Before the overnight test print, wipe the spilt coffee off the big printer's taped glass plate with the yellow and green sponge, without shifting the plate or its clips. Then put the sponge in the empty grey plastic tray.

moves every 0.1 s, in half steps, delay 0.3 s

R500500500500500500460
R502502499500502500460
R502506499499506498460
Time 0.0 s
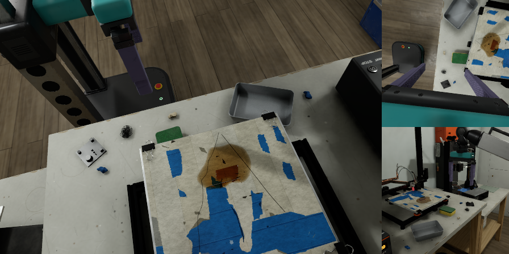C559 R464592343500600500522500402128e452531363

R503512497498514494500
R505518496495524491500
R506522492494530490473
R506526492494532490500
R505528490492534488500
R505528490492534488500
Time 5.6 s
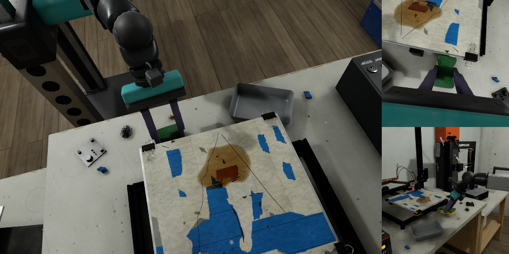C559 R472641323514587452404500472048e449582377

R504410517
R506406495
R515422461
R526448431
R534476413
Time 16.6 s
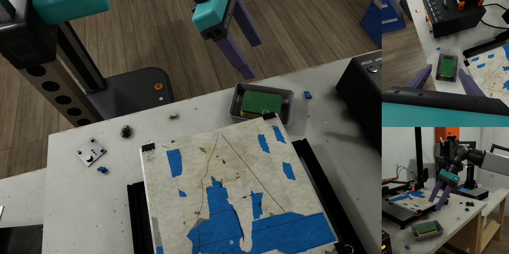C559 R521606354548586486473500404086e472552382

hold
hold
hold
hold
hold
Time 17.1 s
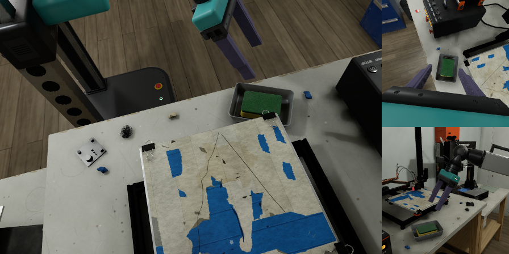C559 R521607354548586486473500404086e472552382

hold
hold
hold
hold
hold
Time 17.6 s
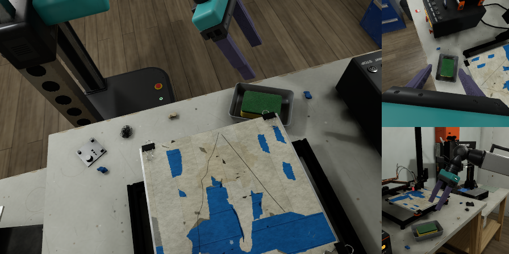C559 R521607354548586486473500404086e472552382

hold
hold
hold
hold
hold
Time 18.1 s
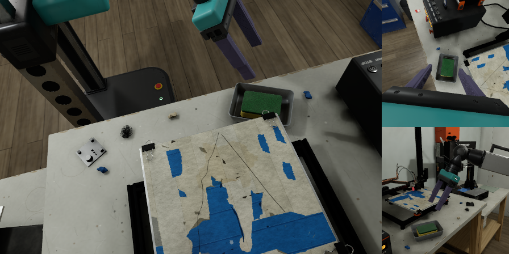C559 R521607354548586486473500404086e472552382

done
